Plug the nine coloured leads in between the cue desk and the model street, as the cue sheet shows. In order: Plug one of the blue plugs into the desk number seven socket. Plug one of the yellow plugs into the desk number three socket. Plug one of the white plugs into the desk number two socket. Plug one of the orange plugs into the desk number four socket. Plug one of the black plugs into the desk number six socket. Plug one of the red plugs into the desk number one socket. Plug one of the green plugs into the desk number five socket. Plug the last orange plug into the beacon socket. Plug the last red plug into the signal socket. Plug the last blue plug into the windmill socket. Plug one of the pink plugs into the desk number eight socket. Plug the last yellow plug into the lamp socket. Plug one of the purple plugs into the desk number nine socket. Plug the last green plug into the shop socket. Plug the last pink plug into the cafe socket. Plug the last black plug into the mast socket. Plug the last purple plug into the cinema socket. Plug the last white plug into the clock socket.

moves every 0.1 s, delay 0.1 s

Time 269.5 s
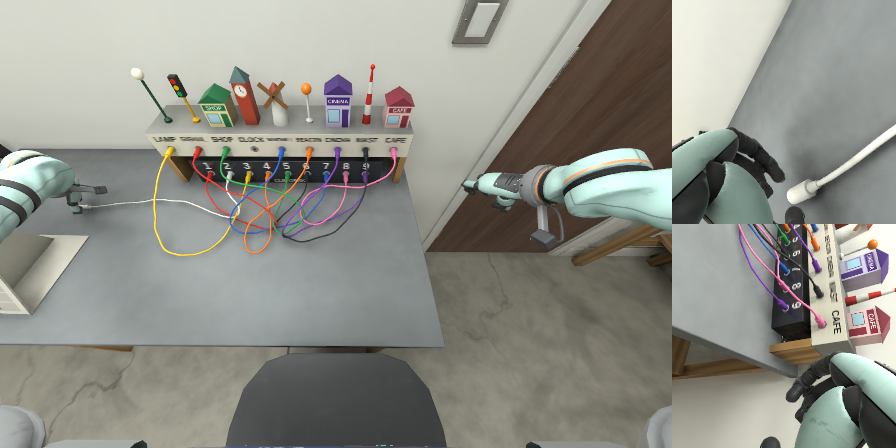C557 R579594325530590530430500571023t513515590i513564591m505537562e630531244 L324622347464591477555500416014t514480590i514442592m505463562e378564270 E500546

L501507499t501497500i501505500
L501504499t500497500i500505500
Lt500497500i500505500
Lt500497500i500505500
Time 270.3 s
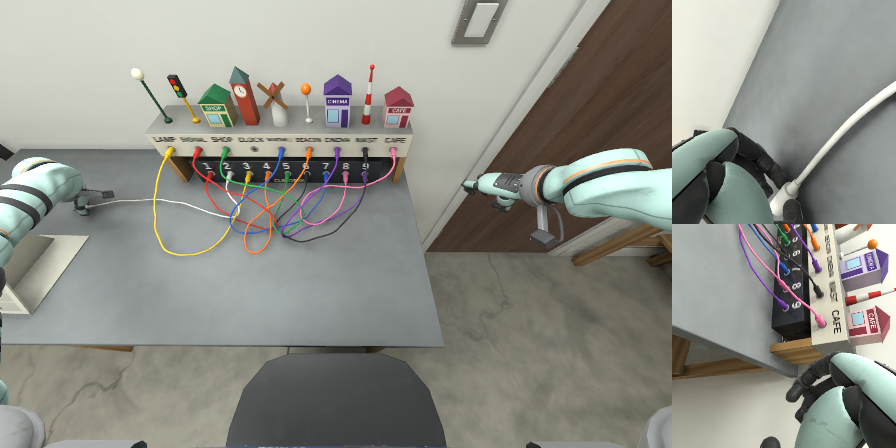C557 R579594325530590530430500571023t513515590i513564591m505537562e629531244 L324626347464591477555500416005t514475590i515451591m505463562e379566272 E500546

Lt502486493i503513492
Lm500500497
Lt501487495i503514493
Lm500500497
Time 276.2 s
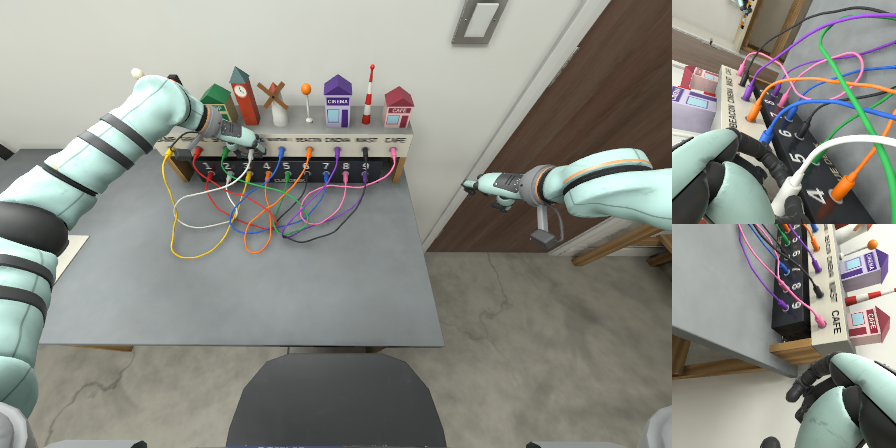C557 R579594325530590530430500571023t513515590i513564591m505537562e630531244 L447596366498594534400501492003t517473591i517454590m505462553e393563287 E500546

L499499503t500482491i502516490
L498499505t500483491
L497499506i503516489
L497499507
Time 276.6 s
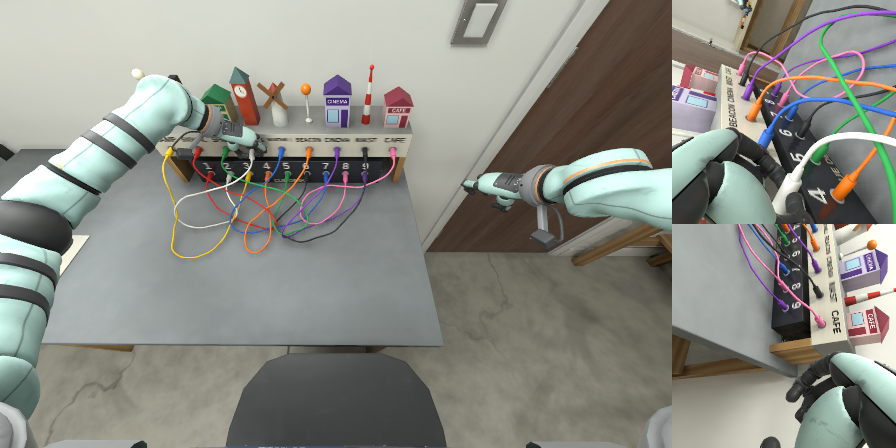C557 R579594325530590530430500571023t513515590i513564591m505537562e629531245 L447596368498594534400501492002t519472590i516453591m505462553e394564289 E500546

L498499508
L500500505500500500500t499487493i502511493
hold
Li502512493
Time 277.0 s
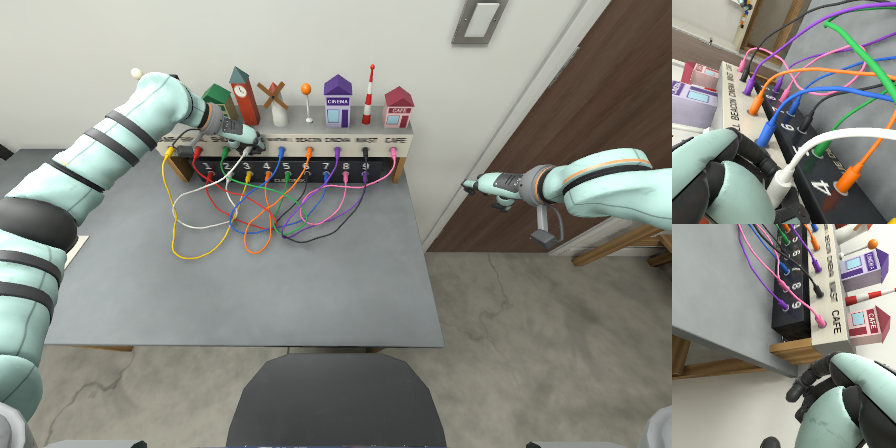C557 R579594325530590530430500571023t513515590i513564591m505537562e630531244 L447597369498594535400501493000t518466588i517459589m505462552e395563289 E500546

Lt500486491i503513491
Lt500485491i503514491
L500499500500500500500t500484490i503514490
Li503513490
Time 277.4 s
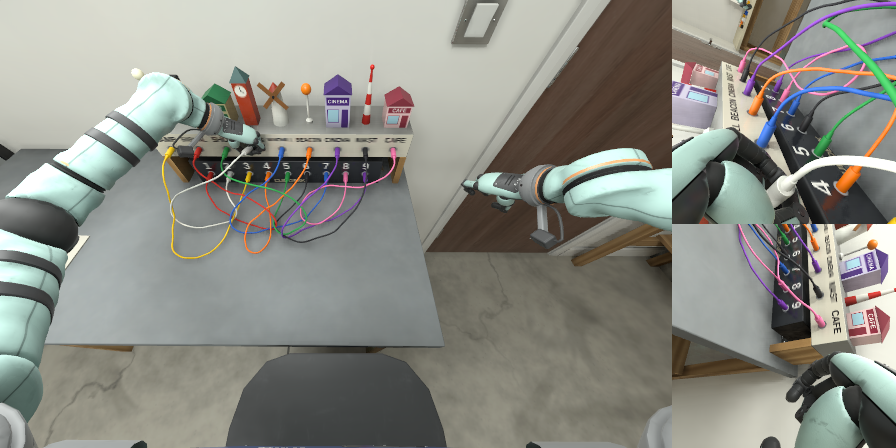C557 R579594325530590530430500571023t513515590i513564591m505537562e630531244 L447597369498594535400501493000t518466589i516459590m505462552e396563289 E500546

hold
Lt500485489i503512489
hold
Lt500487490i503511490
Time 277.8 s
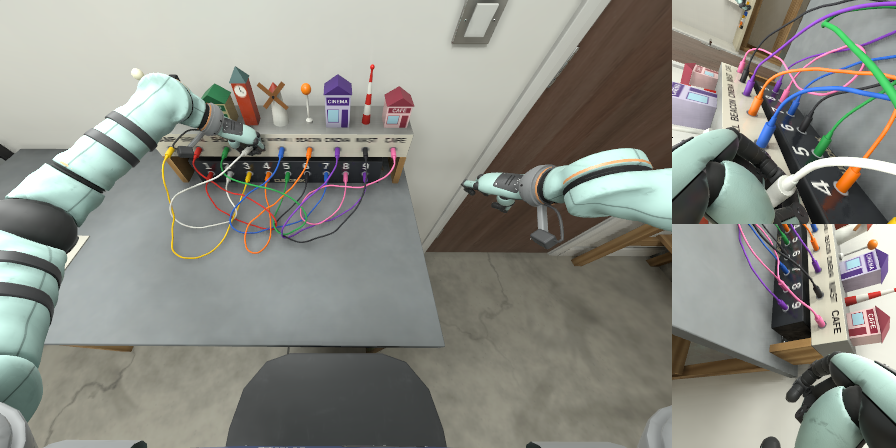C557 R579594325530590530430500571023t513515590i513564591m505537562e630531244 L447597369498594535400501493000t518466590i516459590m505462552e395564289 E500546

Lt499492493i502507494m500499499
L499499499t498497496i501502497m500499498
L499498496498499500500t497502499i500498500
L498498493495500500500t498503500i500497501m500500501
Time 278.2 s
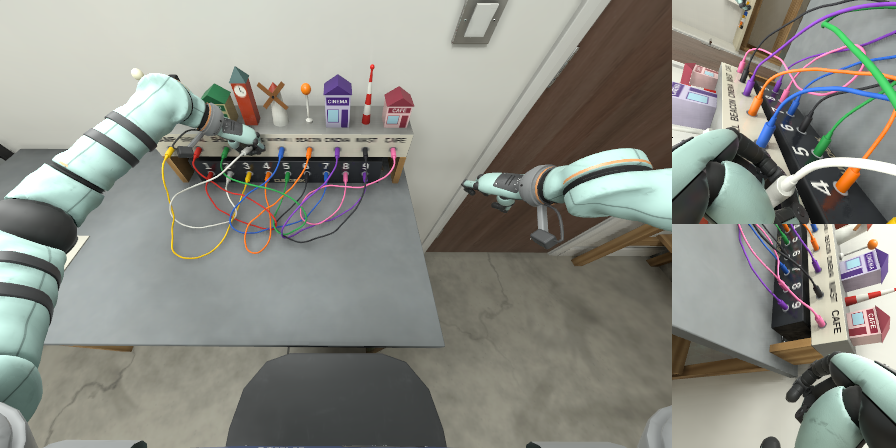C557 R579594325530590530430500571023t513515590i513564591m505537562e629531244 L447597369498594535400501493000t517467589i517458589m505461551e395563289 E500546

L496497489492503500500m500501504
L494497485489505500500t500499499i500501500m500501505
L493497483485506499500t500491496i501507496m500501504
L493496482483506499500t501485492i502512492m500500502
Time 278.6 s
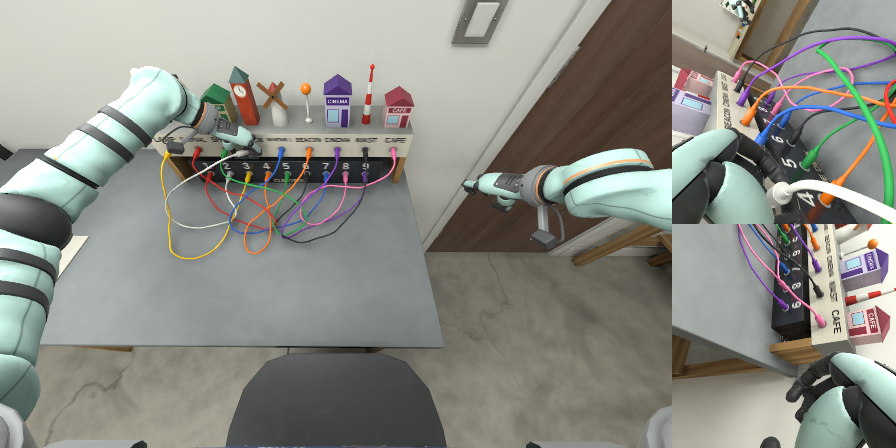C557 R579594325530590530430500571023t513515590i513564591m505537562e630531243 L445596363499598521400500498000t516469589i517457590m505462554e395561289 E500546

L493497481483506500500i502511492m501500500
L492498480483506501500t501486492
L491499478483506501500i502512492m500500499
L492499480485505501500
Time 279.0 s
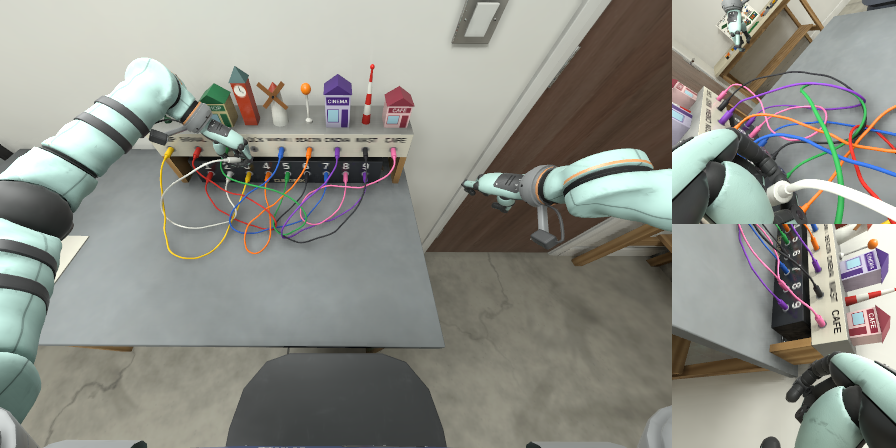C557 R579594325530590530430500571023t513515590i513564591m505537562e629531243 L441596354500600496400500507000t516466589i517458589m506462553e397558291 E500546

L493499484489503501500t501486492i503512492
L495499489493502501500
Lt501489494i502510494
Lt500493497i501506497m500500499
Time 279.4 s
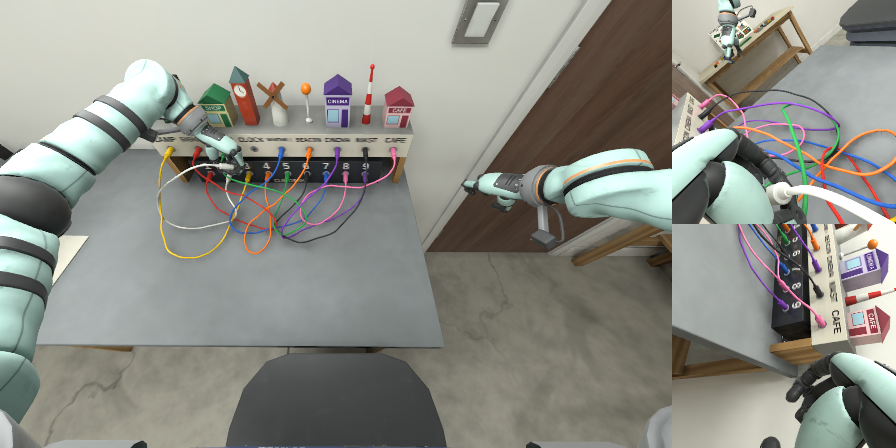C557 R579594325530590530430500571023t513515590i513564591m505537562e630531243 L439596349498598482401500511000t516466590i516459590m505462553e398557292 E500546

hold
Lt500492496i501507496
Lt500490495i501508495m500500501
Lt501489493i502510493m500500501
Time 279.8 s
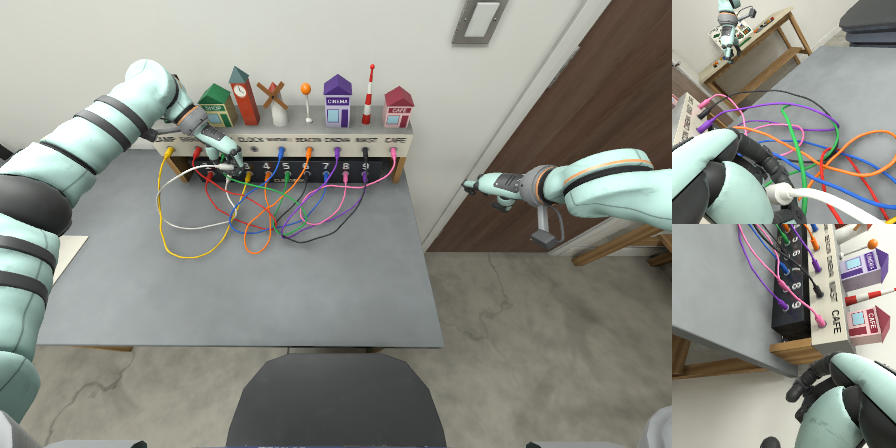C557 R579594325530590530430500571023t513515590i513564591m505537562e629531243 L439596348498598482401500511000t516466590i517459591m505462552e398556292 E500546

Lt501488493i502510493
Lt502487492i503512492
Lt501491495i502508495
L495498498502499500500t500493496i501506496
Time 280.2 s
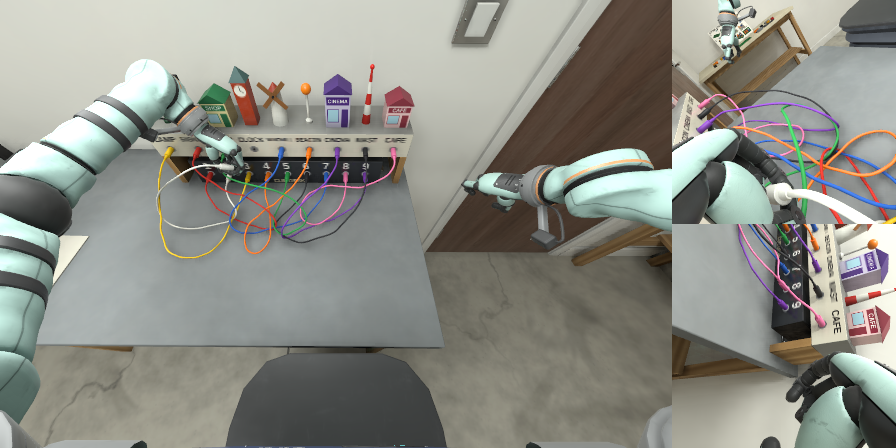C557 R579594325530590530430500571023t513515590i513564591m505537562e629531243 L439596348498598482401500511000t515466590i516459591m505462553e398556292 E500546

L490497497504498500500
L483495497504497499500i501507495
L476495497504497499500t501491495i501509494
L470495498504497500500t501490494i501510493
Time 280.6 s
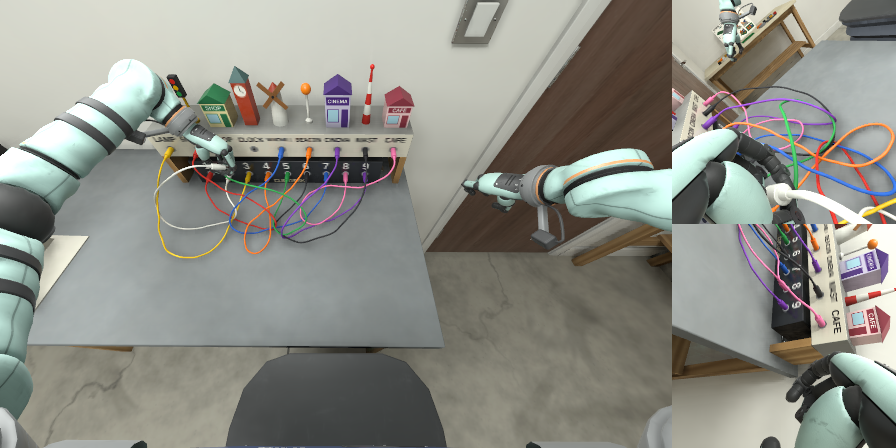C557 R579594325530590530430500571023t513515590i513564591m505537562e629531243 L433595348499599487400500508000t515466590i517459591m505462553e394556289 E500546

L465495498504496500500t502488493i502511492
L463496498504495500500t503487492i503512491
L462496498504495500500t503485490i503513490
L460497497504496500500t502488493i502510493
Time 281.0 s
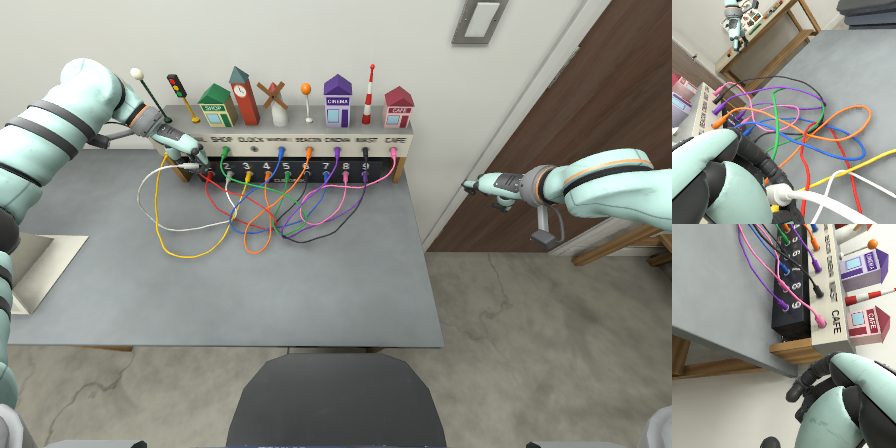C557 R579594325530590530430500571023t513515590i513564591m505537562e630531243 L418594348500600493400500502000t514466590i516459591m505462553e387555283 E500546

L459498497504496501500t501493496i501506496
L459498498504495501500t502492495i502507495
L458499498504495501500t502490494i502508494
L459501498504494501500t502489493i502510493
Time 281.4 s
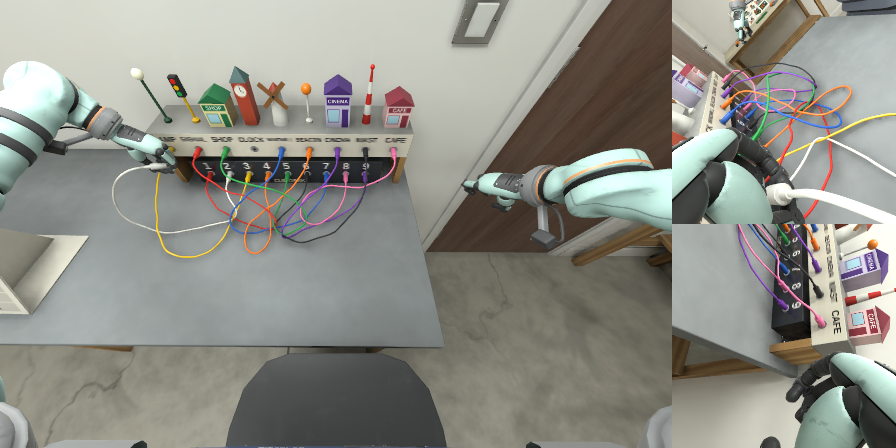C557 R579594325530590530430500571023t513515590i513564591m505537562e630531244 L399593348500600499400500494000t514466590i516459591m505462553e383554279 E500546

L462502498504494501500t502487492i502511492
L465503497504495501500t503486491i503512491
L469504497504495501500t503484490i503513490
L476504498504494502500
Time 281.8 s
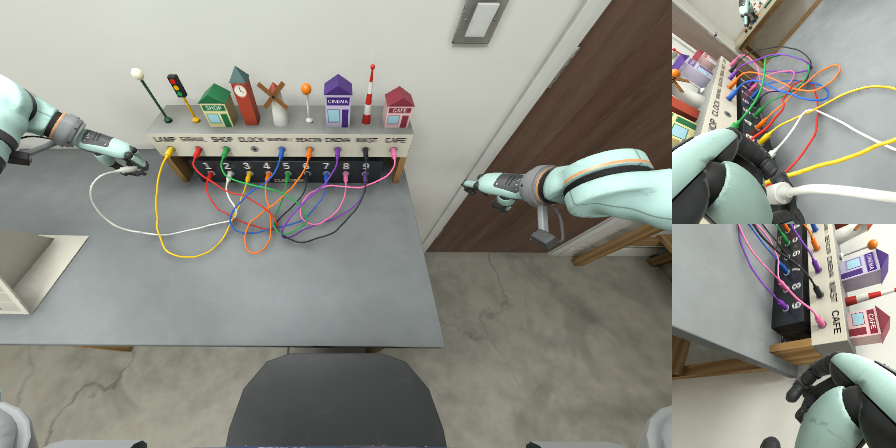C557 R579594325530590530430500571023t513515590i513564591m505537562e630531244 L383595348500600505401501486000t514466590i516459591m505462553e381554277 E500546

L483503499504494502500
L491501499503496501500i503514489
hold
hold
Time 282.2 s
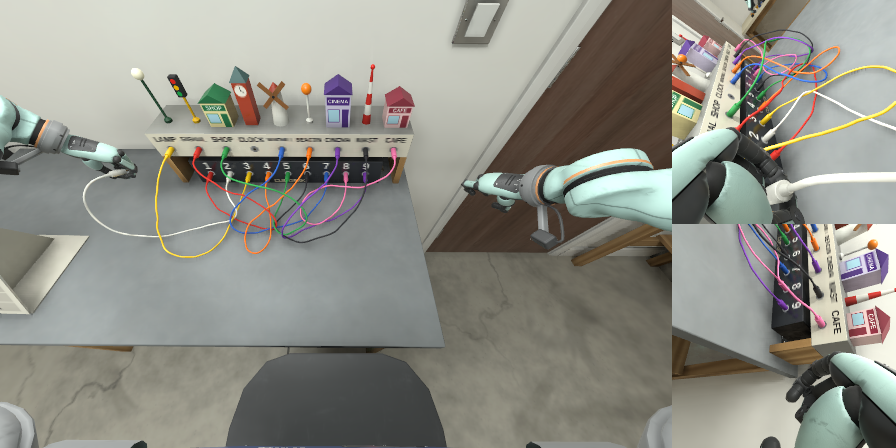C557 R579594325530590530430500571023t513515590i513564591m505537562e630531244 L376597348498600509402500479000t514466591i516459591m505462553e380555275 E500546

Lt503486490i503513490m500500499
Lt502491494i502508494m500499498
Lt501496497i501504497
L502498498t500500499i500500499m500500499
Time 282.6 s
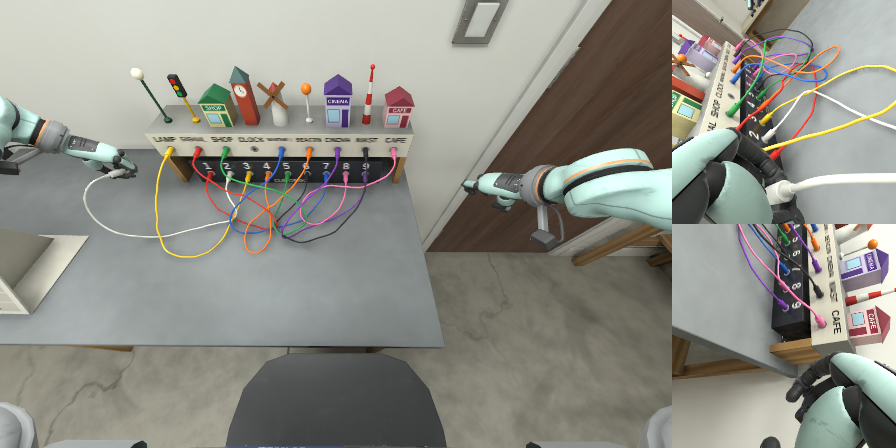C557 R579594325530590530430500571023t513515590i513564591m505537562e630531244 L376597348498600510402500479000t514466590i516459591m505461551e379555275 E500546

Lm500501502
Li500500499m500502504
Lm500501505
Lm500501504
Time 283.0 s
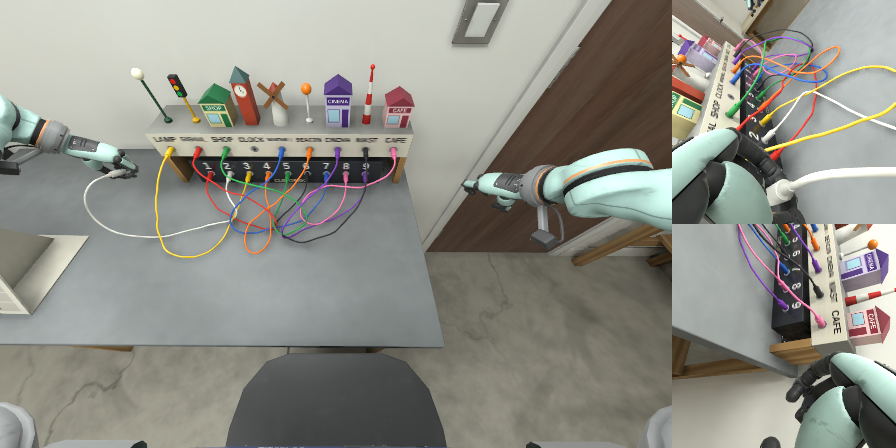C557 R579594325530590530430500571023t513515590i513564591m505537562e630531244 L376597348498600510402500479000t514467590i516457591m505463553e379555274 E500546

Lt501496497i501503498
Lt501490494i501508495
L500499499t502488493i502510494m500499500
L498502498501497500500m500500499
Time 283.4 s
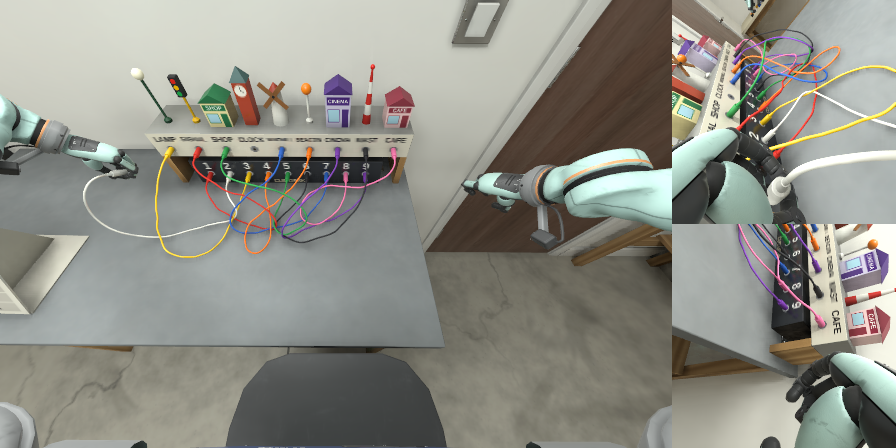C557 R579594325530590530430500571023t513515590i513564591m505537562e630531244 L376597348498600510402500479000t515467590i517458590m505463555e379555274 E500546

L495506497501494500500m500500499
L493512496502492501500m500500499
L492518496504490502500
L492524496505489502500t501492496i501506496m500500499
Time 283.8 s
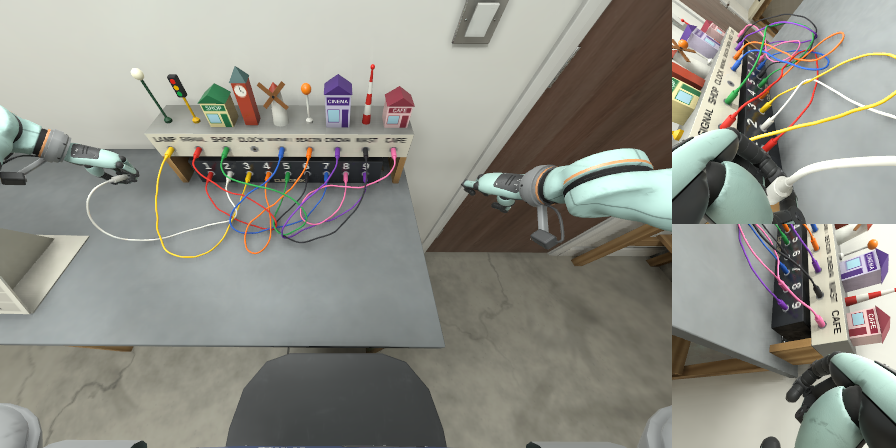C557 R579594325530590530430500571023t513515590i513564591m505537562e630531244 L374602348496599512405499470000t515466590i516459591m505462553e377557271 E500546

L492528496507488502500t501491495i502507495
L493530496508487503500t501489494i502509494
L495529496508487504500t502488493i502510493
L496525497508488505500t502486492i503512492
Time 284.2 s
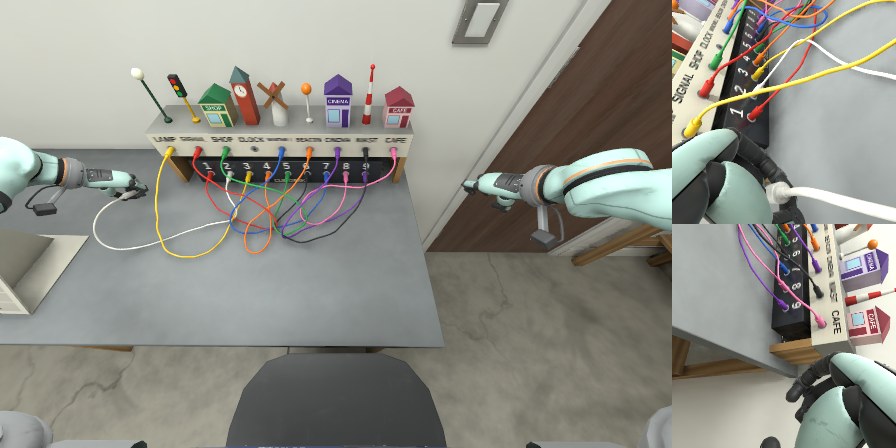C557 R579594325530590530430500571023t513515590i513564591m505537562e630531244 L370615347489597520412500452000t515466590i516459591m505462552e372562261 E500546

L497521498507489505500t502485491i503513491
L499515498506491504500t502484490i503513490
L500510498505494503500
L500506498503497502500t502487491i503512491
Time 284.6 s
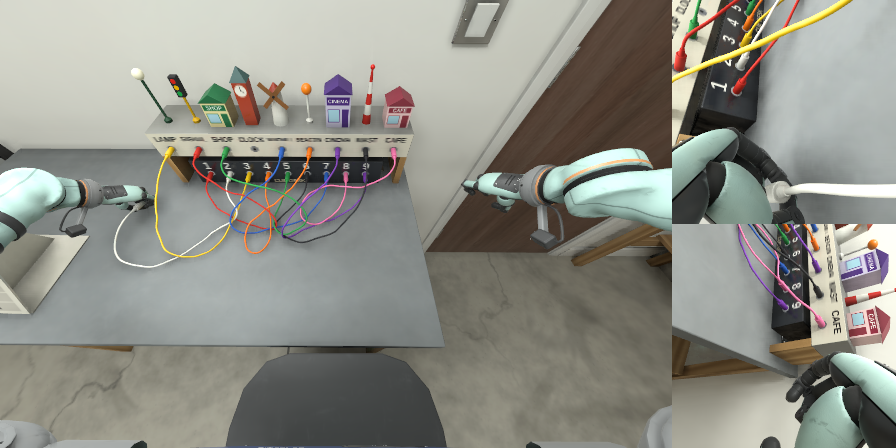C557 R579594325530590530430500571023t513515590i513564591m505537562e630531244 L368624347479594527421499439000t514466590i516458591m505462552e370566253 E500546

L501503499502498501500t502491495i502508495
L501501499t501493496i501506496
hold
hold
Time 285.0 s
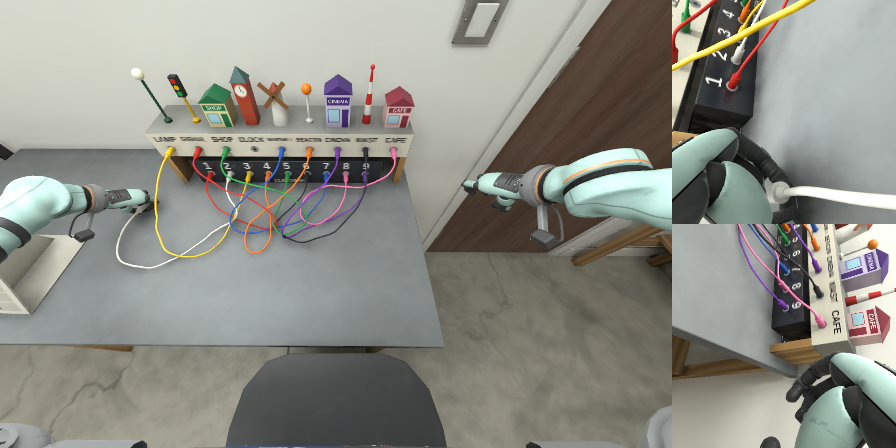C557 R579594325530590530430500571023t513515590i513564591m505537562e630531244 L368626347477593529422500437000t515466591i517458591m505462552e369567252 E500546

Lt501492495i500507495
Lt502490494i501509494
Lt502489493i501510493
Lt502492495i501508494m500500501
Lt500503499i499494499m500500503
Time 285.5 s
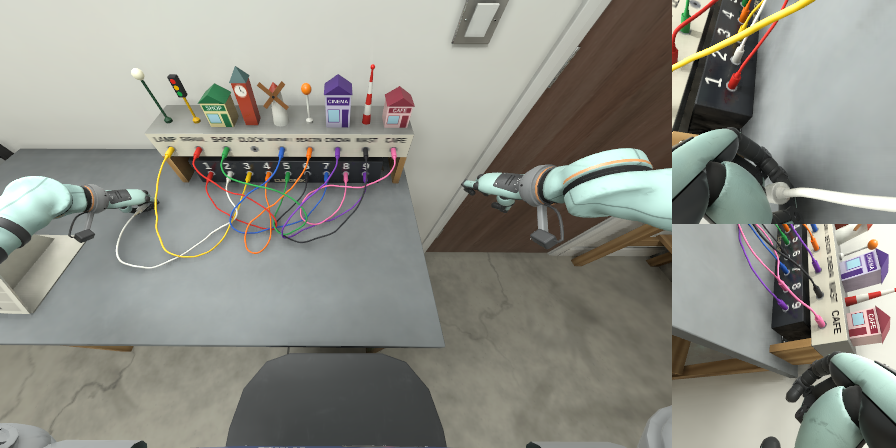C557 R579594325530590530430500571023t513515590i513564591m505537562e630531244 L368626347477593529422500437000t514466590i516459591m505462552e369567252 E500546

Lt499516501i498480500m500500505
Lt498522501i497477501m500501506
Lt498521500i497477500m500501505
Lt500512500i499489500m500500505
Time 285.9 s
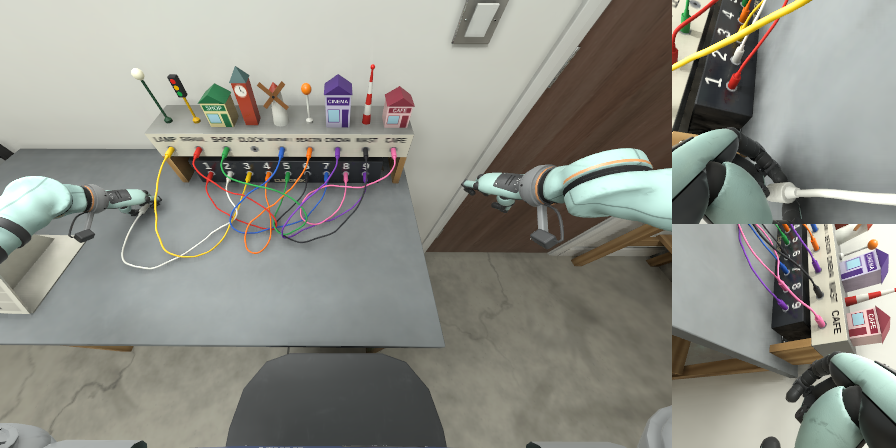C557 R579594325530590530430500571023t513515590i513564591m505537562e630531244 L368626347477593529422500437013t513478591i514443591m505463557e369567252 E500546

Lt500504499m500500504
hold
hold
L500497499
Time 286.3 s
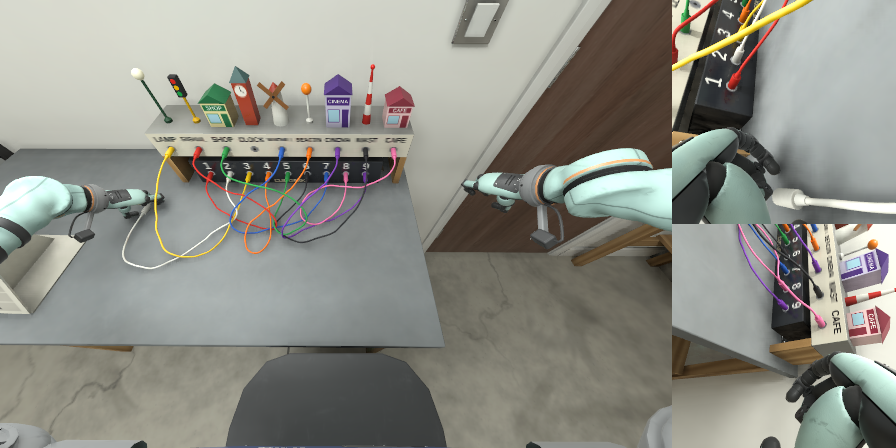C557 R579594325530590530430500571023t513515590i513564591m505537562e630531244 L368626347477593529422500437029t513489591i513432591m505463562e369567252 E500546

hold
hold
hold
hold
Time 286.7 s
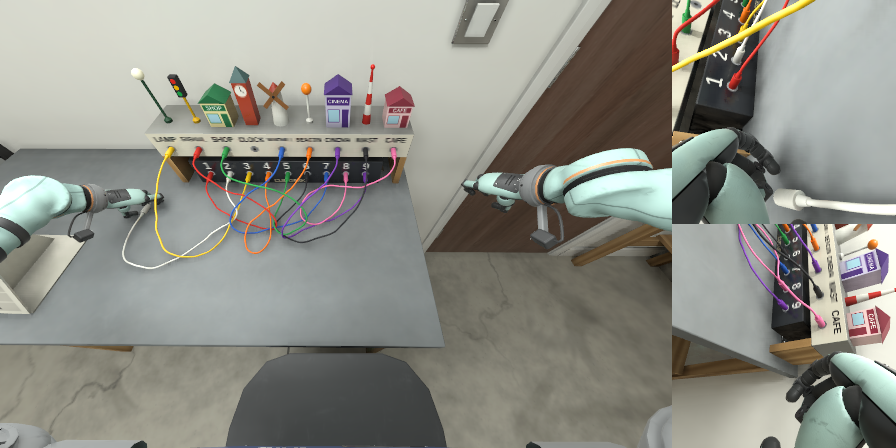C557 R579594325530590530430500571023t513515590i513564591m505537562e630531244 L368625347477593529422500437029t512489590i513432591m505463562e369566252 E500546

hold
hold
L501497499
hold
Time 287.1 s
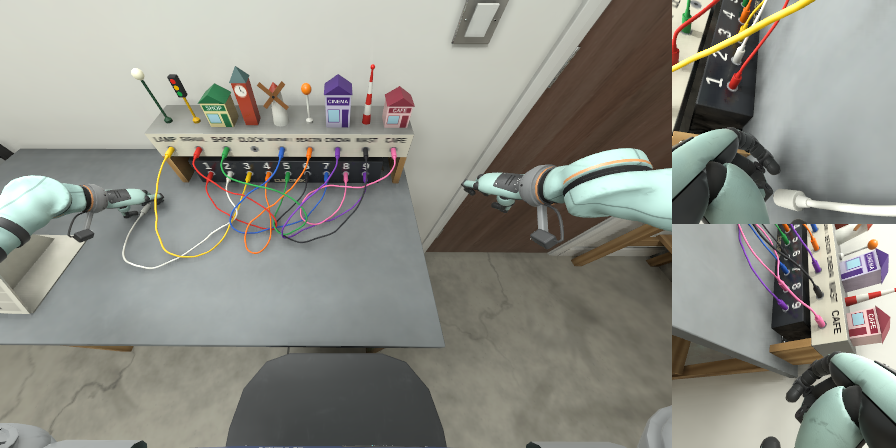C557 R579594325530590530430500571023t513515590i513564591m505537562e630531244 L368625347477593529422500437029t512489590i513432591m505463562e369566252 E500546

L500495499
L500491499
L501486499
L500481499
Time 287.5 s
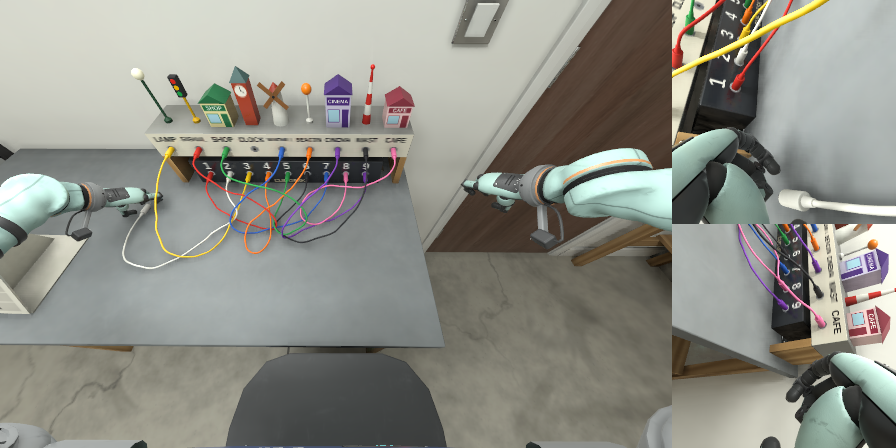C557 R579594325530590530430500571023t513515590i513564591m505537562e630531244 L368624347477593529422500437029t512489590i513432591m505463562e369565251 E500546

L500481499
L501485499
L501491499
L500495499
